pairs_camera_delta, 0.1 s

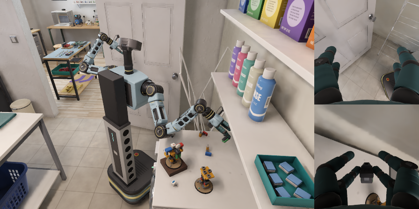R 403 158 1104, 73 68 6, 5 3 -100, 45, tips 19 -31 131, 19 30 131, -19 20 134, -19 -20 134. L -314 -497 1809, 66 36 66, 47 49 -74, 112, tips 19 66 131, 19 -66 131, -19 -66 131, -19 66 131. Base. Camera 958, -1 -84 -54

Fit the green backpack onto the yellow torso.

R: position x=-2 y=+0 z=-2 rotation rx=+0.1 ry=+0.0 rz=-0.1 grip=+1 thumb thumb_x=+0 thumb_y=+0 thumb_z=+0 index index_x=+0 index_y=+0 index_z=+0 middle middle_x=+0 middle_y=-15 middle_z=-4 ring ring_x=+0 ring_y=+15 ring_z=-4 | L: position x=-2 y=+0 z=-2 rotation rx=+0.1 ry=+0.1 rz=-0.1 | base forward=-24 left=+1 turn_left=-0.4
